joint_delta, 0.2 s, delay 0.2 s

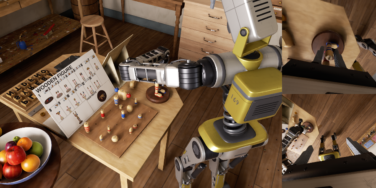R joints 151 18 -121 79 -34 98 -131, 392 -94 546, 0 0 -100, 0 -100 0, 110. L joints 65 41 -85 96 -110 80 9, 439 178 86, 0 0 -100, -73 -68 0, 33. Torso joints 455. Base. Camera -551 577 983, 70 -20 -68, -27 -96 0

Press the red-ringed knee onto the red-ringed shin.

L539518525543537552512500 B500500500
